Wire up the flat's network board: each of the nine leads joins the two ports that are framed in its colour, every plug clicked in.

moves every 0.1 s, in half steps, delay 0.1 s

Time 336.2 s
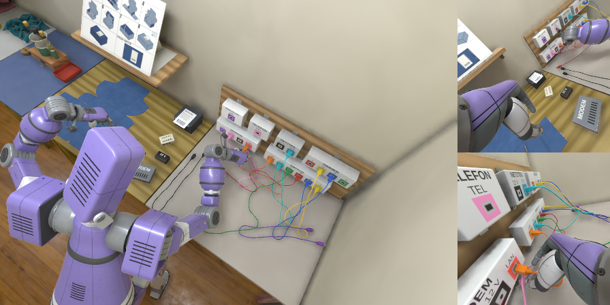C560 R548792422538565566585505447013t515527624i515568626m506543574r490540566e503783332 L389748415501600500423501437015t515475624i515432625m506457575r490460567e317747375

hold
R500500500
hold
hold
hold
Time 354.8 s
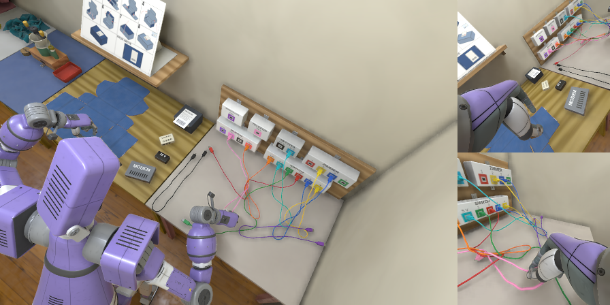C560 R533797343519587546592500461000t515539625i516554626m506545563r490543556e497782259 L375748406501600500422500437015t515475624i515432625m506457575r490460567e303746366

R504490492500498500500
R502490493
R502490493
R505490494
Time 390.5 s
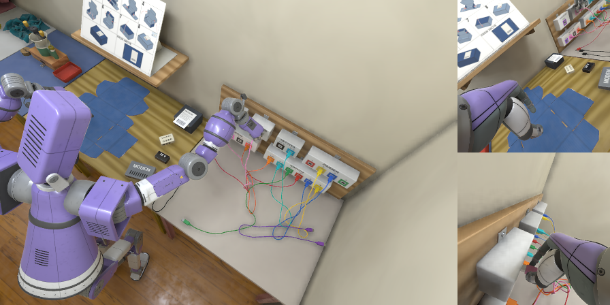C560 R556755423518597518582495443003t516535624i518560626m507545563r490544556e487735369 L343748439501600500427501432015t515475624i515432625m506457575r490460567e274746395

Ri504473487
Ri505473488
hold
hold
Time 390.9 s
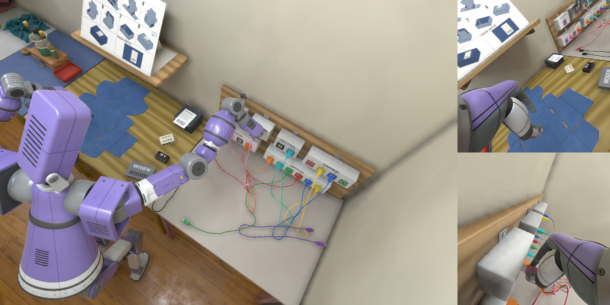C560 R556755423518597518582495443003t516535624i516559625m507545563r490544556e487735369 L343748439501600500427501432015t515475624i515432625m506457575r490460567e274746395

hold
hold
hold
hold
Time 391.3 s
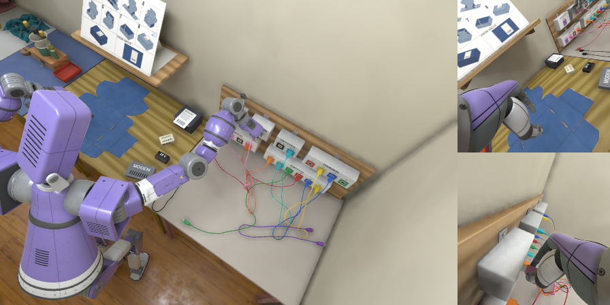C560 R556755423518597518582495443003t516535624i516559626m507545563r490544556e487735369 L343748439501600500427501432015t515475624i515432625m506457575r490460567e274746395

hold
R502502506
R502502509t505529487i506469484
R500502513t505530486i506468483
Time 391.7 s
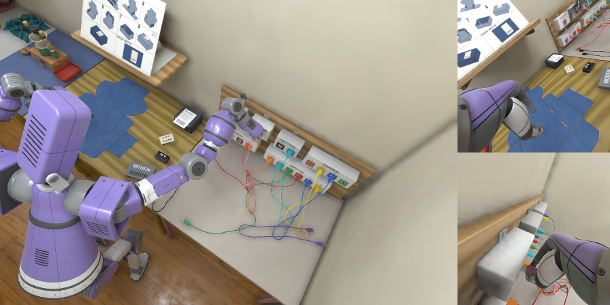C560 R556755423518597518582495443003t515535624i516559625m507545563r490544556e487735369 L343748439501600500427501432015t515475624i515432625m506457575r490460567e274746395

R501502514
R504502515
R505502516
R503500518
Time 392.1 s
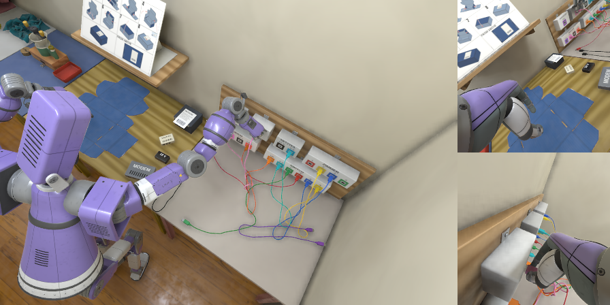C560 R556755424518597517582495443002t515535624i516560625m507545563r490544556e486733371 L343748439501600500427501432015t515475624i515432625m506457575r490460567e274746395

R503500518
hold
hold
Rt510529487
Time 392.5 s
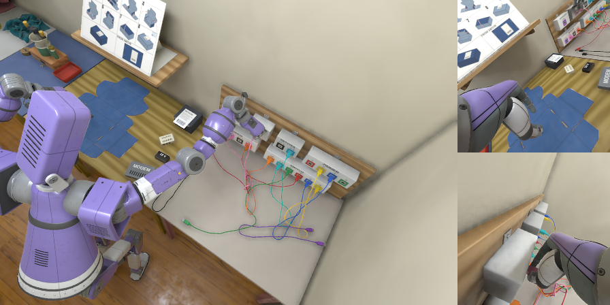C560 R557755425518597517582495443002t513536623i516560626m507545563r490544556e485731373 L343748439501600500427501432015t515475624i515432625m506457575r490460567e274746395

hold
hold
R501502514
hold
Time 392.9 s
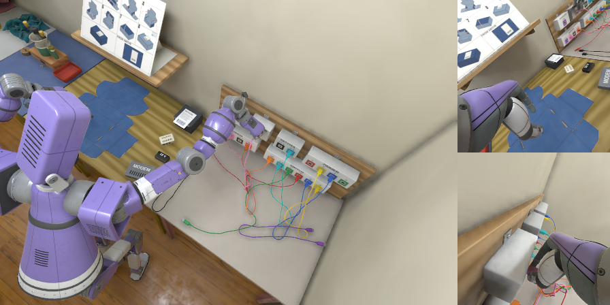C560 R557755425518597517582495443002t513536624i516560626m507545563r490544556e485731373 L343748439501600500427501432015t515475624i515432625m506457575r490460567e274746395

hold
hold
hold
hold
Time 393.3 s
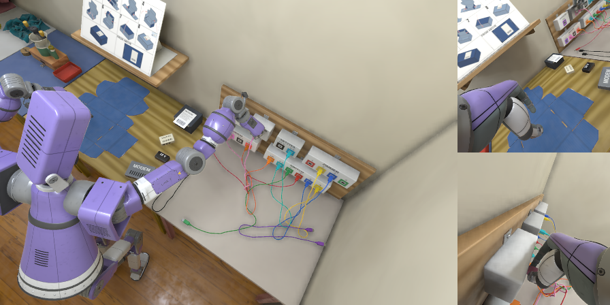C560 R557755425518597517582495443002t513536624i516560626m507545563r490544556e485731373 L343748439501600500427501432015t515475624i515432625m506457575r490460567e274746395

hold
R498504511t511529486
R497506510
R499508508
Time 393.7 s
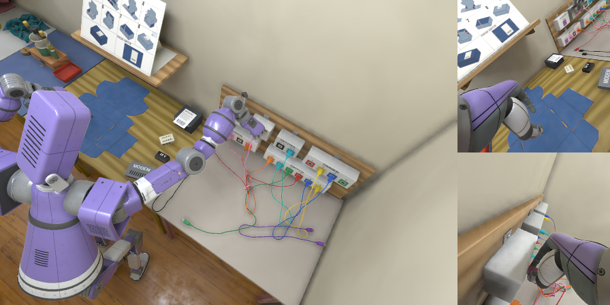C560 R557755425518597517582495443002t514536624i516560626m507545563r490544556e485732372 L343748439501600500427501432015t515475624i515432625m506457575r490460567e274746395

R500506510
hold
hold
hold
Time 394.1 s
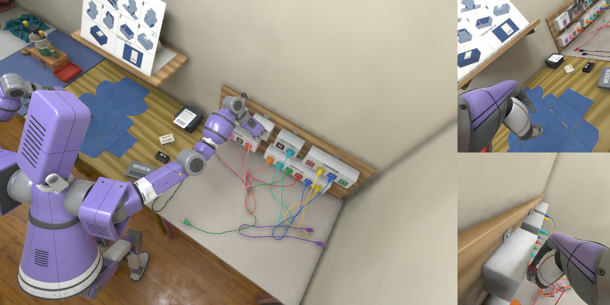C560 R557755425518597517582495443002t514536624i516560626m507545563r490544556e486733372 L343748439501600500427501432015t515475624i515432625m506457575r490460567e274746395

R500506510
R499508508
hold
hold
hold
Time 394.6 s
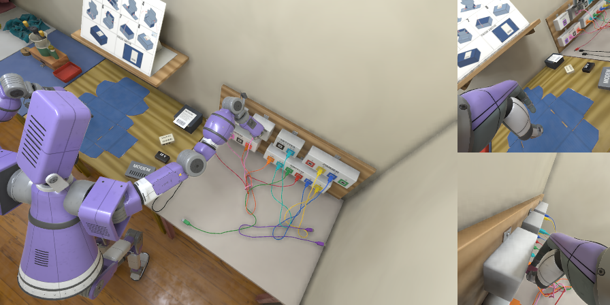C560 R556755425518597517582495443002t515536624i516560626m507545563r490544556e486733371 L343748439501600500427501432015t515475624i515432625m506457575r490460567e274746395

hold
Rt510529487
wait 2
R500508507
R502510506
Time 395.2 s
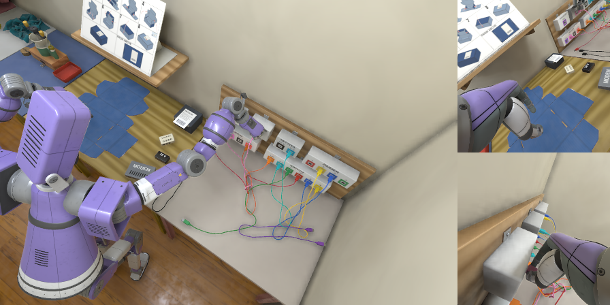C560 R556755425518597518582495443002t516535624i516560625m507545563r490544556e486733371 L343748439501600500427501432015t515475624i515432625m506457575r490460567e274746395

hold
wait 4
R504508505
hold
hold
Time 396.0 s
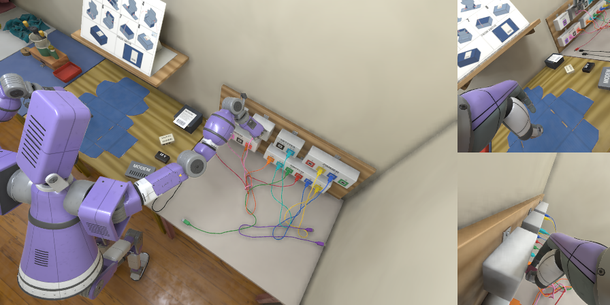C560 R556755424518597518582495443003t517535624i516559625m507545563r490544556e486734371 L343748439501600500427501432015t515475624i515432625m506457575r490460567e274746395

R505508506
hold
R504508505
hold
Rt507530486i507468483
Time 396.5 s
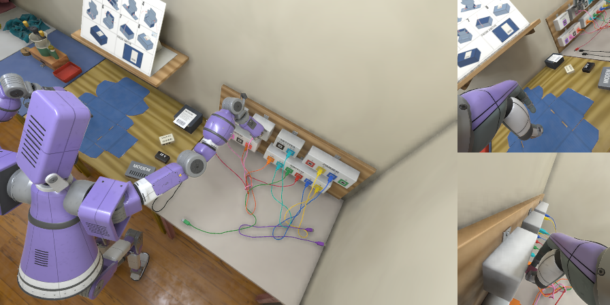C560 R556755424518597518582495443003t517535624i516559625m507545563r490544556e486734371 L343748439501600500427501432015t515475624i515432625m506457575r490460567e274746395

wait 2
R506508508
R509508508
R508508511
R508508511
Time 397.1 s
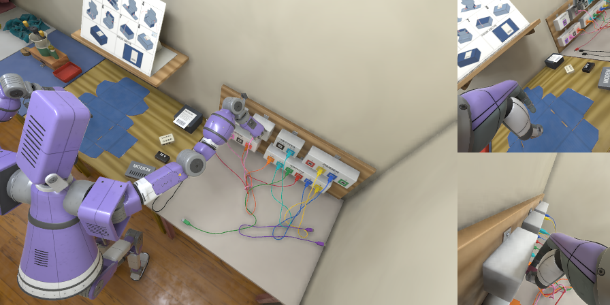C560 R557755425518597518582495443003t516534624i516559625m507545563r490544556e485733372 L343748439501600500427501432015t515475624i515432625m506457575r490460567e274746395

R508508511
Rt503532485i506469484
hold
hold
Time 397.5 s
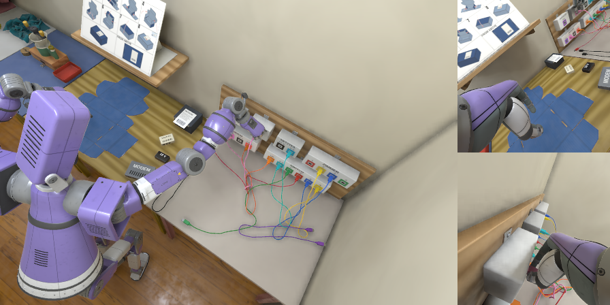C560 R557755425518597518582495443002t512535624i516559625m507545563r490544556e485732372 L343748439501600500427501432015t515475624i515432625m506457575r490460567e274746395

hold
Rt508531486
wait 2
R502508503t504516494i503483493
R502508499t499500500i500499500
R502508499t500499500i500501500
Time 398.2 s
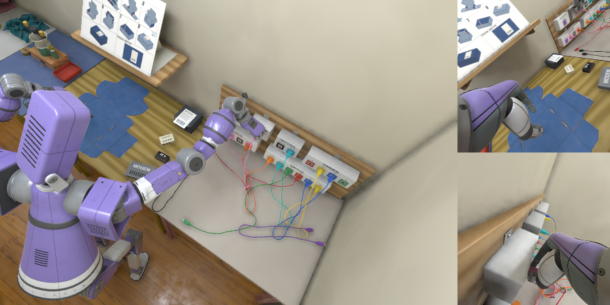C560 R557755425518597518582495443003t513535624i516560625m507545563r490544556e486733372 L343748439501600500427501432015t515475624i515432625m506457575r490460567e274746395

R500508500503500500500t500499500i500501500
R495506494511500494500t500499500i500502500
R492504486522498489500t500498500i500502500
R490504480526498485500t501495500i500504499m500498503r500498504
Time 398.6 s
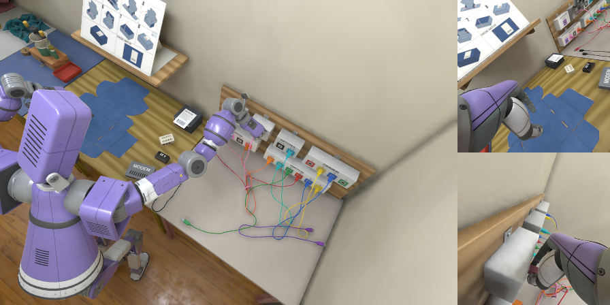C560 R557756425521595523582496443007t512532624i516563626m507545563r490544556e489740365 L343748439501600500427501432015t515475624i515432625m506457575r490460567e274746395

R490502480526498485500t502496500m500499504r500497506
R490502483526498485500i499502500m499499507r500497507e524540425
R491502484529496486500t502499500m499500506r500499505e520534427
R490502483529496486500r500500504e517530432
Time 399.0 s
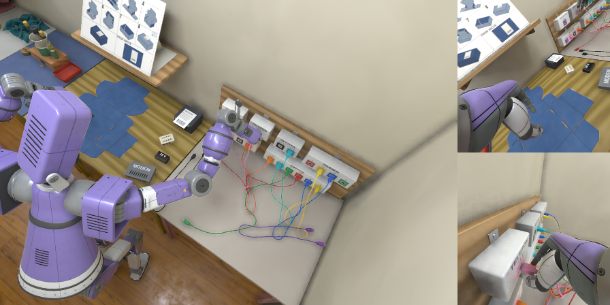C560 R555757421531586541583497444012t514528624i515566625m506544568r490540563e494749350 L343748439501600500427501432015t515475624i515432625m506457575r490460567e274746395

R490504483526498485500i500499500m500500502e511528434
R491504484526498485500m500500502
R492502486525498486500m500500502
R493502490517498492500m500500502
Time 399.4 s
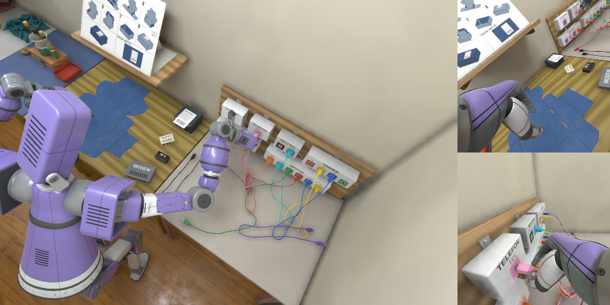C560 R553757419538572558584500445012t515528624i515566625m506543572r490541565e496754337 L343748439501600500427501432015t515475624i515432625m506457575r490460567e274746395

R498500497508500497500m500500502
hold
hold
hold
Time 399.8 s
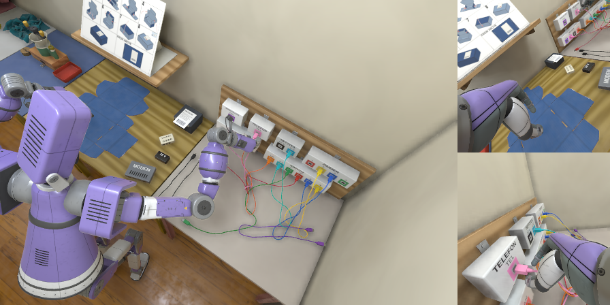C560 R553756418540568562584500446012t515528624i515566625m506543574r490541566e496755336 L343748439501600500427500432015t515475624i515432625m506457575r490460567e274746395

hold
R503502500
R503504500t500501500i500497500
R501504502t500504500i500495500
Ri500495500
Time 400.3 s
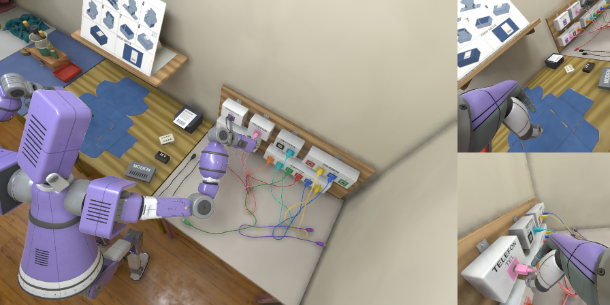C560 R553757418540568561584500446009t515529624i515564626m506543574r490541566e496755336 L343748439501600500427501432015t515475624i515432625m506457575r490460567e274746395

Ri501495500
Rt500503500i501495500
Ri501495500
Rt500503500i500495500
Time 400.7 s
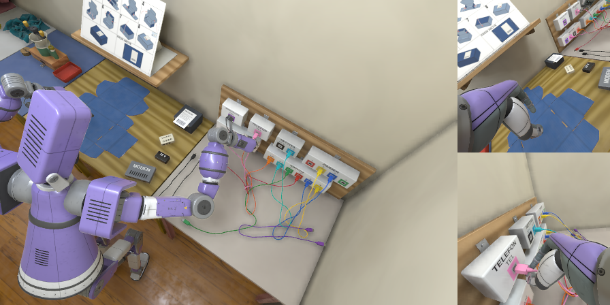C560 R553757418540568561584500446002t515533624i516557626m506543574r490541566e496755336 L343748439501600500427501432015t515475624i515432625m506457575r490460567e274746395

Rt500503501i500495500
Rt500503501i500498500
Rt500504500i500500499
Rt500505498i501493498
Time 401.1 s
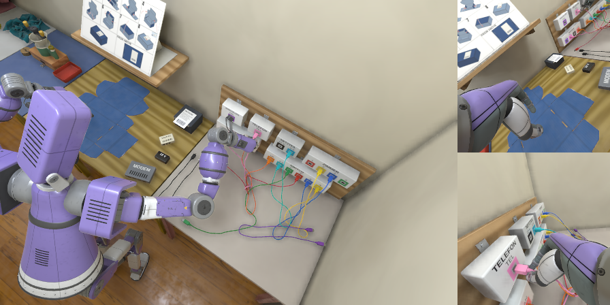C560 R553757418540568561584500446000t515536625i516556626m506543574r490541566e496755336 L343748439501600500427501432015t515475624i515432625m506457575r490460567e274746395

Rt501512495i503484494m500500497r500500498
Rt502518493i504477491r500500497
Rt502521492i504477490m500500497
Rm500500497r500500497
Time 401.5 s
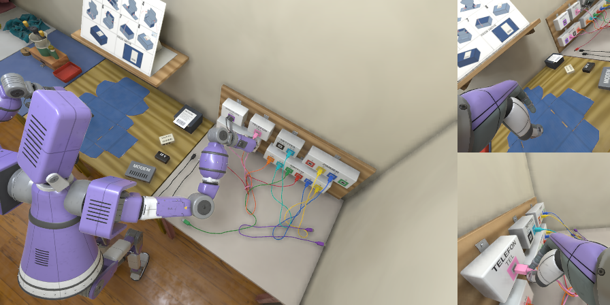C560 R553757418540568561584500445000t515537624i517553626m506543571r490541563e496755336 L343748439501600500427501432015t515475624i515432625m506457575r490460567e274746395

Ri504478490m500500497r500500497
R501500502t501513495i502485494m500500497
Rt501512496i502486495m500500497r500501497
Rt502514495i503484494m500500497
R501498502t502517494i504481492m500500497r500501497
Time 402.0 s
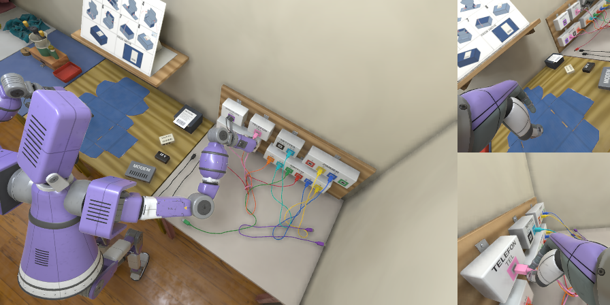C560 R553757418540568561584500445000t515537624i516553626m506544567r490541559e496755336 L343748439501600500427501432015t515475624i515432625m506457575r490460567e274746395

R500498503t502520492i504478490m500500497
R502498506t503523491i505476489m500501498r500501498
R502498509t503525489i505474487
R504498512t504528488i506471485m500501499
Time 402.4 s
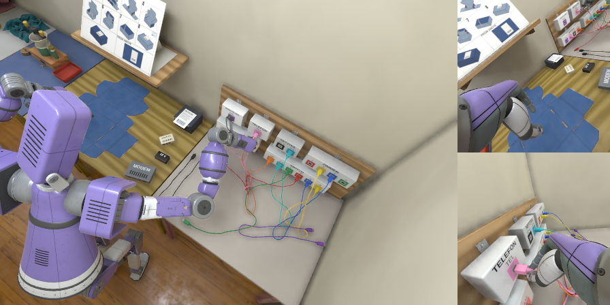C560 R553757418540568561584500445000t514538624i516552626m506544563r490542556e496755336 L343748439501600500427501432015t515475624i515432625m506457575r490460567e274746395

R504500515t504523490i505476487
R504500515
R508500517
R508496517t508522490i505475487
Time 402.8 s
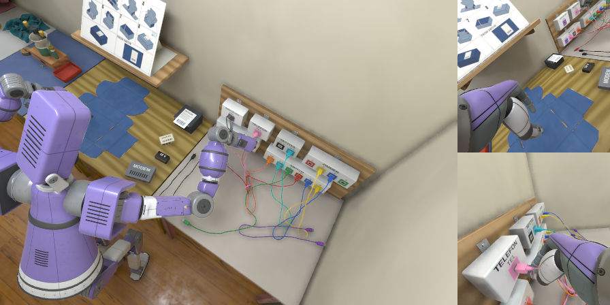C560 R553757419540569561584500445000t510544622i517548624m506545563r490543556e496755338 L343748439501600500427501432015t515475624i515432625m506457575r490460567e274746395

hold
Ri505475486
Rt508523489i505474485
hold
Rt509523490
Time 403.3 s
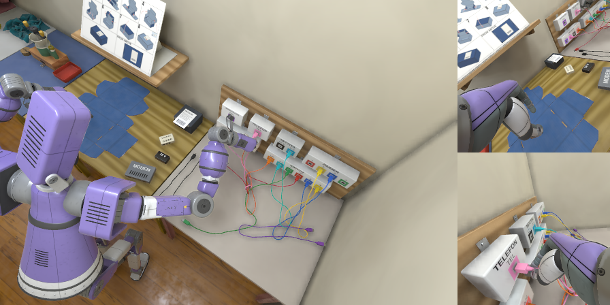C560 R554758419539569560583500445000t509544622i517547624m506545563r490543556e495755338 L343748438501600500427501432015t515475624i515432625m506457575r490460567e274746395

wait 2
R501494504t509519491i505478488m500500501r500500501
R498494497t507505498i501493496m500499505r500499504
R498494497t506489501i498511500m500499509r500500507
Rt506484502i498517501m500501508r500500507
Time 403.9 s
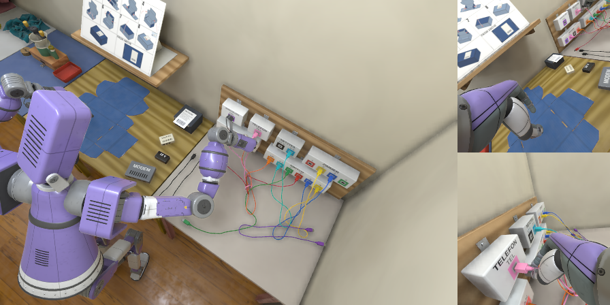C560 R553757419539569561584500446000t510543622i517549624m506544566r490542558e496755336 L343748439501600500427500432015t515475624i515432625m506457575r490460567e274746395

R499496498508500494500i498516501m500501504r500499505
R500500497514500489500i498512501m500500502r500498504
R500504497511500492500i499504500e502502476
Rm500499501
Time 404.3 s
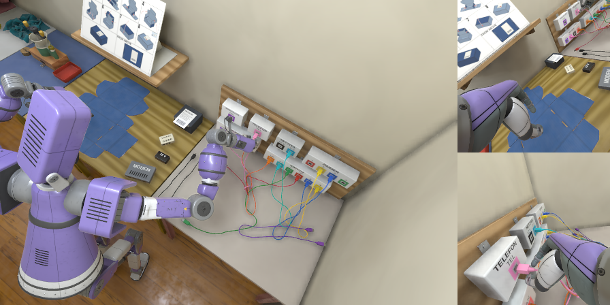C560 R553757418543562566584500446012t515528624i515567625m506545572r490541566e496756333 L343748439501600500427500432015t515475624i515432625m506457575r490460567e274746395

Ri500499500m500499501
hold
Rm500500501
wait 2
R502498499
R503498498t500502500i500497500
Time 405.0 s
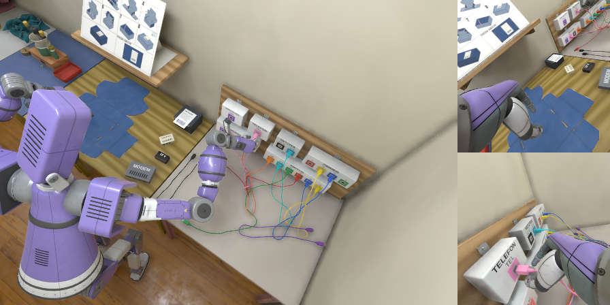C560 R553757418543562566584500446013t515528624i515566625m506544574r490540566e496756332 L343748439501600500427500432015t515475624i515432625m506457575r490460567e274746395

Rt500504500i501495500
Ri501495500
Rt500504500i501495500
Rt500503500i500495500
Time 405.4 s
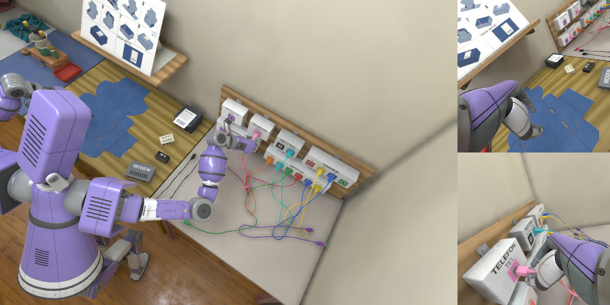C560 R553756418543562566584500446007t515531624i516561625m506544574r490540566e496756332 L343748439501600500427501432015t515475624i515432625m506457575r490460567e274746395

Rt500503500i500495500
Rt499503500i500495500
Rt500504500i501495500
Rt500504500i501494499
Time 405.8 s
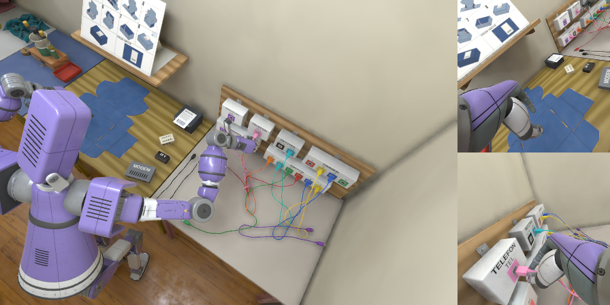C560 R553756418543562566584500446001t515534624i516556626m506544574r490540566e496756332 L343748439501600500427501432015t515475624i515432625m506457575r490460567e274746395

Rt500504499i501494498
Rt502514495i503484494m500500498r500500497
Rt503524490i505476488m500500497
Rt503528487i505471485m500500497r500500497
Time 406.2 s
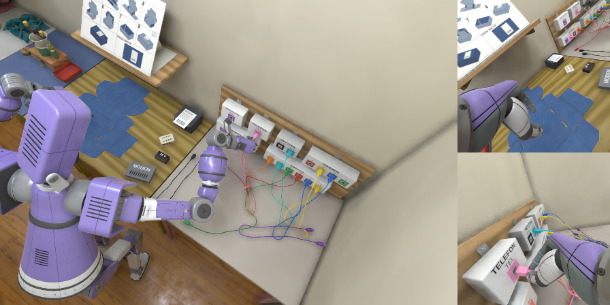C560 R553757418543562566584500446000t515536624i517554626m506544573r490540565e496756332 L343748439501600500427501432015t515475624i515432625m506457575r490460567e274746395

Rt502524490i504475488m500500497r500500497
Rt502515494i503483493m500500497r500500497
Rt501512496i502486495m500500497r500500497
Rm500500497r500500497
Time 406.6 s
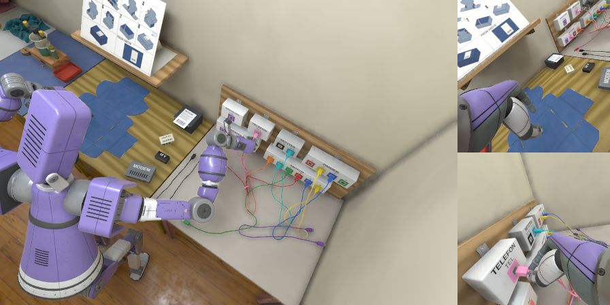C560 R553756418543562566584500445000t515537624i517553626m506544569r490540561e496756332 L343748439501600500427501432015t515475624i515432625m506457575r490460567e274746395

Rm500500497
R500498503m500500497r500501497
R501498504
R500498507t502514496m500500497
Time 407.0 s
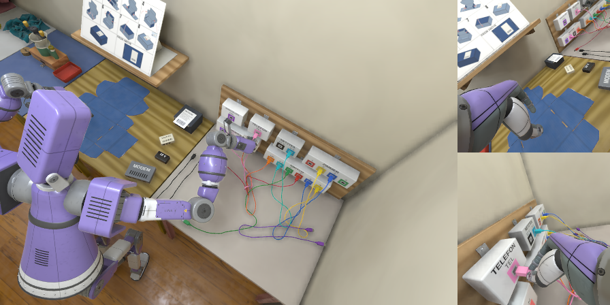C560 R553756418543562566584500446000t514536624i516553626m506544565r490541557e496756332 L343748439501600500427501432015t515475624i515432625m506457575r490460567e274746395

R502500509t502516495i503483493m500501498r500501499
R503500510t503519493i504480491r500502499
R504502509t503522491i504477489
Rt504525490i505475488
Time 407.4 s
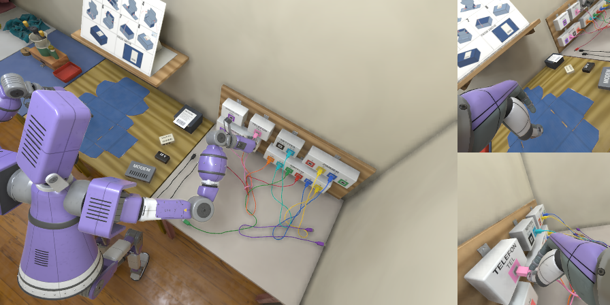C560 R553756418543562566584500445000t514536624i516553626m506545563r490543556e496756333 L343748439501600500427501432015t515475624i515432625m506457575r490460567e274746395

Rt504527488i505473486
Rt505528487i506471485
hold
Rt504525489i505473487
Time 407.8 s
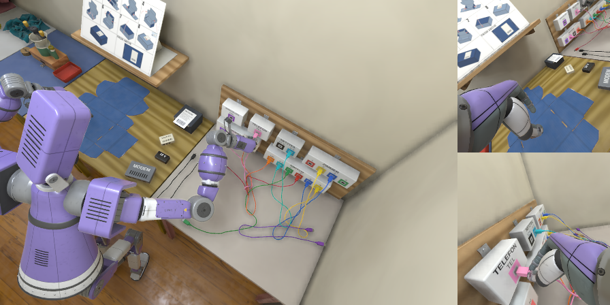C560 R553756418543562566584500445000t515540623i517551625m506545563r490543556e496756333 L343748439501600500427501432015t515475624i515432625m506457575r490460567e274746395

Rt503521491i505476488
Rt503522490i505475487r500500501
Rt503520491i505476488
R501502504t502513495i503485493m500499503r500499503
R500502500t501499499i500501498m500500506r500499505
R500502500t500489501i498513500m500499510r500497507
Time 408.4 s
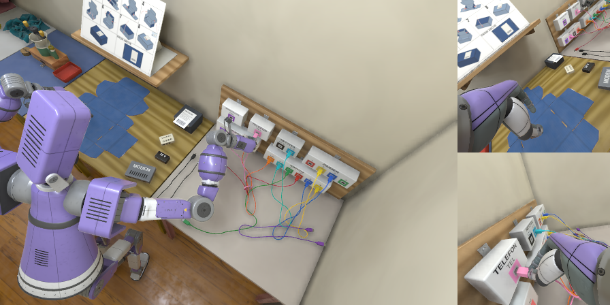C560 R553756418543562566584500445000t515540623i517552625m506544565r490543558e496756333 L343748439501600500427501432015t515475624i515432625m506457575r490460567e274746395

Rt499486502i498515500m500499508r500498507
R499506498t499487502i498515501m500499504
R498504497t500495500i499507500m500500502
Ri500501500
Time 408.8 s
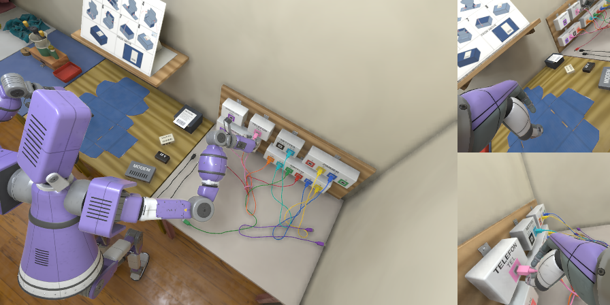C560 R553757418543562566584500446013t515527625i515567625m507543574r490540566e496756332 L343748439501600500427500432015t515475624i515432625m506457575r490460567e274746395

R500500500t500501500i500498500
hold
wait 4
R502502499t500503500i500498500
Rt500505500i500495500
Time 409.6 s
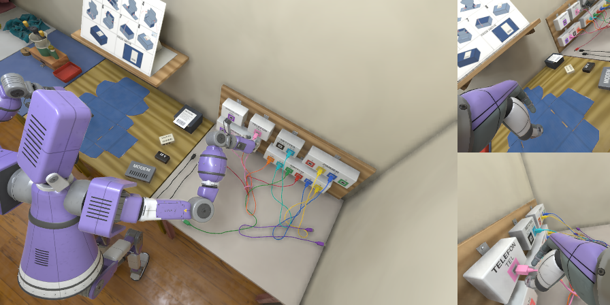C560 R553757418543562566584500446012t515528624i515566625m507543575r490540566e496756332 L343748439501600500427501432015t515475624i515432625m506457575r490460567e274746395

Rt500505500
Rt500505500i500495500
Rt500501500i500499500
Rt501506498i501493498m500500499r500500499
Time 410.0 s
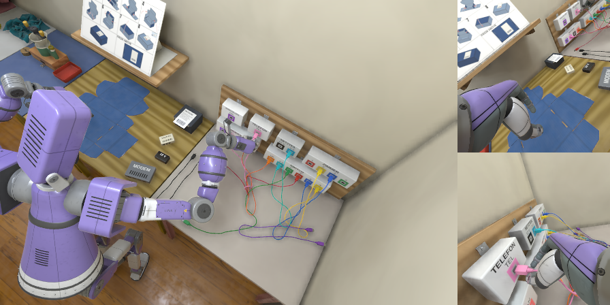C560 R553757418543562566584500446005t515533624i515561625m507544575r490540566e496756332 L343748439501600500427501432015t515475624i515432625m506457575r490460567e274746395

Rt500502500i500498500r500500501
Rt500505499i501495499r500500499
Rt501512496i502489496m500500497r500500497
Rt502521491i504480491
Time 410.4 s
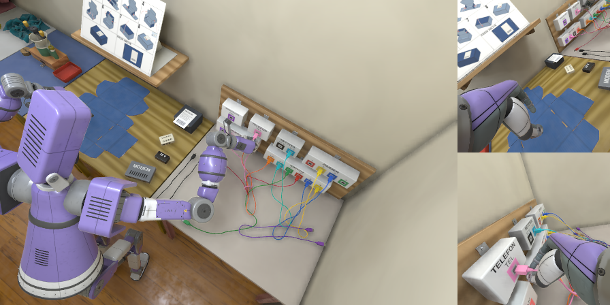C560 R553757418543562566584500446000t515536624i516557625m507544574r490540566e496756332 L343748439501600500427501432015t515475624i515432625m506457575r490460567e274746395

Rt502517494i503484494m500500497r500500497
Ri503484494m500500497r500500497
Ri502484493m500500497
R502500506m500500497r500500497
